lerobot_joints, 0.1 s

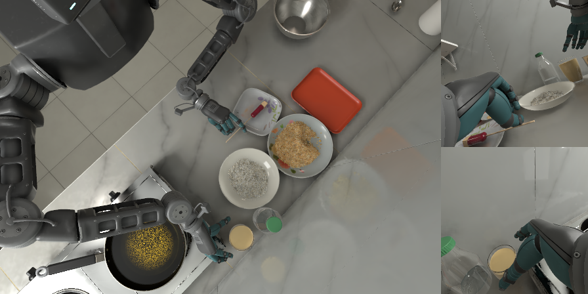R joints 102 38 -123 98 -147 49 -27, 686 -154 168, 46 49 -74, 72 -69 0, 96, tips 15 -9 124, 21 102 125, 4 103 125, -13 104 122. L joints 26 43 -82 124 -52 -87 105, 440 106 74, 72 -4 -69, -68 -23 -69, 6, tips 15 -21 124, 20 -41 116, 5 -43 114, -13 -107 122. Torso joints 457. Base. Camera 578 -72 1062, -12 12 -99, 71 70 0
{"right_j1.pos": 101.7, "right_j2.pos": 37.7, "right_j3.pos": -123.4, "right_j4.pos": 97.7, "right_j5.pos": -147.2, "right_j6.pos": 49.3, "right_j7.pos": -27.3, "right_grip.pos": 100, "right_thumb_x.pos": 14.9, "right_thumb_y.pos": -9.2, "right_thumb_z.pos": 123.9, "right_index_x.pos": 21.1, "right_index_y.pos": 102.0, "right_index_z.pos": 125.5, "right_middle_x.pos": 4.0, "right_middle_y.pos": 103.3, "right_middle_z.pos": 125.4, "right_ring_x.pos": -12.5, "right_ring_y.pos": 103.6, "right_ring_z.pos": 121.7, "left_j1.pos": 25.5, "left_j2.pos": 42.7, "left_j3.pos": -82.3, "left_j4.pos": 124.5, "left_j5.pos": -51.7, "left_j6.pos": -86.5, "left_j7.pos": 104.9, "left_grip.pos": 7, "left_thumb_x.pos": 15.1, "left_thumb_y.pos": -20.8, "left_thumb_z.pos": 124.2, "left_index_x.pos": 20.4, "left_index_y.pos": -41.3, "left_index_z.pos": 116.1, "left_middle_x.pos": 5.2, "left_middle_y.pos": -42.8, "left_middle_z.pos": 114.1, "left_ring_x.pos": -12.5, "left_ring_y.pos": -106.9, "left_ring_z.pos": 121.6, "t1.pos": 456.7, "forward.pos": 0.0, "left.pos": 0.0, "turn_left.pos": 0.0}

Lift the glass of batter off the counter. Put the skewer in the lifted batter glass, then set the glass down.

{"right_j1.pos": 100.2, "right_j2.pos": 36.4, "right_j3.pos": -123.5, "right_j4.pos": 95.3, "right_j5.pos": -148.7, "right_j6.pos": 48.4, "right_j7.pos": -26.0, "right_grip.pos": 100, "right_thumb_x.pos": 14.9, "right_thumb_y.pos": -9.7, "right_thumb_z.pos": 124.2, "right_index_x.pos": 21.1, "right_index_y.pos": 103.1, "right_index_z.pos": 125.4, "right_middle_x.pos": 3.9, "right_middle_y.pos": 103.3, "right_middle_z.pos": 125.3, "right_ring_x.pos": -12.6, "right_ring_y.pos": 103.7, "right_ring_z.pos": 121.6, "left_j1.pos": 25.2, "left_j2.pos": 42.3, "left_j3.pos": -82.4, "left_j4.pos": 123.3, "left_j5.pos": -52.2, "left_j6.pos": -86.3, "left_j7.pos": 105.7, "left_grip.pos": 7, "left_thumb_x.pos": 14.9, "left_thumb_y.pos": -20.0, "left_thumb_z.pos": 124.4, "left_index_x.pos": 20.4, "left_index_y.pos": -41.1, "left_index_z.pos": 116.0, "left_middle_x.pos": 5.2, "left_middle_y.pos": -42.8, "left_middle_z.pos": 114.2, "left_ring_x.pos": -12.6, "left_ring_y.pos": -106.9, "left_ring_z.pos": 121.5, "t1.pos": 459.2, "forward.pos": 0.0, "left.pos": 0.0, "turn_left.pos": 0.0}
